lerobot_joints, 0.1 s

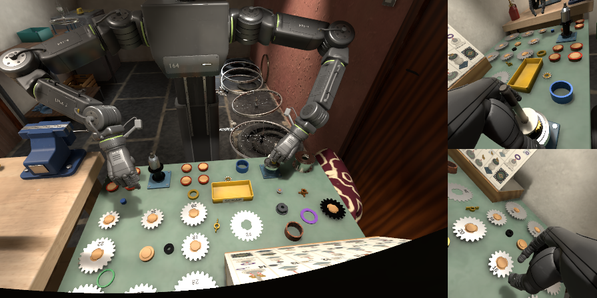R joints 65 64 -90 121 40 -48 61, 470 -184 931, -3 12 -99, 97 26 1, 10, tips 13 23 105, 13 55 105, 5 37 62, -9 34 55, -18 33 50. L joints 67 80 -105 111 118 -28 -39, 366 266 879, -24 -24 -94, -70 71 0, 50, tips 13 3 105, 13 -83 105, 5 -37 62, -8 -34 56, -18 -33 50. Torso joints 790. Base. Camera 886 24 1404, -74 9 -66, 12 99 0
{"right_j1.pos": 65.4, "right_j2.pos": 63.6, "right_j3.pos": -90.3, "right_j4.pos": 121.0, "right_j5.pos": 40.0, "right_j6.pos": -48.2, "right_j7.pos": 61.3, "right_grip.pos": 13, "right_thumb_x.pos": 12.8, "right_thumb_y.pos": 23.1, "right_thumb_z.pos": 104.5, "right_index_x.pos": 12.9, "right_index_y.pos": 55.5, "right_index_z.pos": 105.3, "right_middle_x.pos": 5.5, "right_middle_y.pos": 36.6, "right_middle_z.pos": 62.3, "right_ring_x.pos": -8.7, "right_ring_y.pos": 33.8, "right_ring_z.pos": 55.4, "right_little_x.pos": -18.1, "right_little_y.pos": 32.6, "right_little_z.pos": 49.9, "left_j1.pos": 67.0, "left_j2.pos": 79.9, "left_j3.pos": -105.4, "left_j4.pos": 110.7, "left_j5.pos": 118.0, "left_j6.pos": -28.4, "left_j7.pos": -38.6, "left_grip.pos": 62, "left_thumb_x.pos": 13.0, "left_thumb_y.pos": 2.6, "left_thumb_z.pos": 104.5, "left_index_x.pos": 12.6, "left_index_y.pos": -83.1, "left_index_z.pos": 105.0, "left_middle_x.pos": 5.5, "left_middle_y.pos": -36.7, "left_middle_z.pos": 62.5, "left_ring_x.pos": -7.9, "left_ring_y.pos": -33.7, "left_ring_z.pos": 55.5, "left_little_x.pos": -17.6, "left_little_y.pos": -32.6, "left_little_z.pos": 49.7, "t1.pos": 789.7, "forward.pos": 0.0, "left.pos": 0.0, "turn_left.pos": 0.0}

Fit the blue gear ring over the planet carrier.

{"right_j1.pos": 65.4, "right_j2.pos": 63.6, "right_j3.pos": -90.3, "right_j4.pos": 121.0, "right_j5.pos": 39.9, "right_j6.pos": -48.2, "right_j7.pos": 61.3, "right_grip.pos": 13, "right_thumb_x.pos": 13.0, "right_thumb_y.pos": 23.0, "right_thumb_z.pos": 104.5, "right_index_x.pos": 12.9, "right_index_y.pos": 55.9, "right_index_z.pos": 105.3, "right_middle_x.pos": 5.4, "right_middle_y.pos": 36.8, "right_middle_z.pos": 61.8, "right_ring_x.pos": -8.8, "right_ring_y.pos": 33.8, "right_ring_z.pos": 54.9, "right_little_x.pos": -17.4, "right_little_y.pos": 32.6, "right_little_z.pos": 49.3, "left_j1.pos": 70.5, "left_j2.pos": 82.8, "left_j3.pos": -102.9, "left_j4.pos": 112.9, "left_j5.pos": 116.8, "left_j6.pos": -33.8, "left_j7.pos": -34.8, "left_grip.pos": 54, "left_thumb_x.pos": 13.0, "left_thumb_y.pos": -2.4, "left_thumb_z.pos": 104.5, "left_index_x.pos": 12.6, "left_index_y.pos": -77.1, "left_index_z.pos": 105.0, "left_middle_x.pos": 5.5, "left_middle_y.pos": -36.9, "left_middle_z.pos": 61.9, "left_ring_x.pos": -8.0, "left_ring_y.pos": -33.6, "left_ring_z.pos": 56.0, "left_little_x.pos": -17.2, "left_little_y.pos": -32.4, "left_little_z.pos": 49.8, "t1.pos": 789.7, "forward.pos": -0.1, "left.pos": 0.2, "turn_left.pos": 0.0}
